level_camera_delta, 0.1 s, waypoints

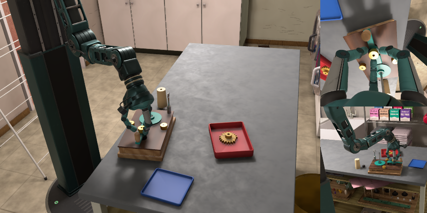R -110 653 939, 0 100 -1, -52 0 85, 32, tips 0 -24 152, 21 12 152, -21 12 152. Base. Camera 747, -4 52 85, 100 7 0

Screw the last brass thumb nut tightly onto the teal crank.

R500500501501506499492t500504500i497498500m504498500 B499500500
